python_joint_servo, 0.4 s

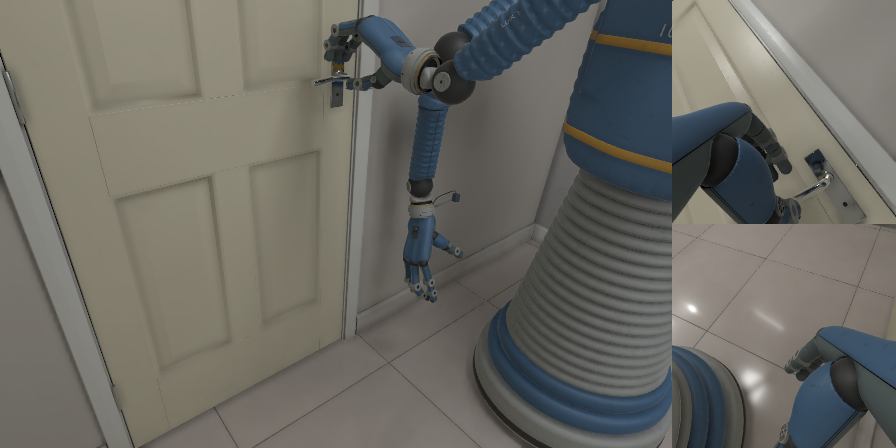R joints 60 10 -6 65 96 -32 -113, 335 -317 394, -57 21 -79, 80 33 -49, 154, tips 26 -17 196, 37 167 198, 7 168 200, -22 168 194. L joints 98 -13 38 70 -68 51 6, 681 -403 1057, 26 -81 -53, -11 52 -85, 42, tips 26 -41 198, 37 -109 200, 7 -109 199, -22 -110 194. Torso joints 341. Camera 1195 566 1265, -39 -77 -51, -90 44 3
right.servo_j([1.050, 0.179, -0.103, 1.128, 1.683, -0.562, -1.967])
right.gripper.move(0.154)
right.move_thumb(0.026, -0.017, 0.196)
right.move_index(0.037, 0.167, 0.198)
right.move_middle(0.007, 0.168, 0.200)
right.move_ring(-0.022, 0.168, 0.194)
left.servo_j([1.711, -0.228, 0.655, 1.214, -1.190, 0.891, 0.109])
left.gripper.move(0.042)
left.move_thumb(0.026, -0.041, 0.198)
left.move_index(0.037, -0.109, 0.200)
left.move_middle(0.007, -0.109, 0.199)
left.move_ring(-0.022, -0.110, 0.194)
torso.move(0.341)

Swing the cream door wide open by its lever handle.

right.servo_j([1.053, 0.178, -0.105, 1.132, 1.685, -0.563, -1.968])
right.move_index(0.037, 0.167, 0.199)
left.servo_j([1.517, -0.314, 0.731, 0.910, -1.370, 0.777, 0.206])
left.gripper.move(0.036)
left.move_thumb(0.026, -0.046, 0.198)
left.move_index(0.037, -0.104, 0.200)
left.move_middle(0.007, -0.105, 0.199)
left.move_ring(-0.022, -0.106, 0.194)
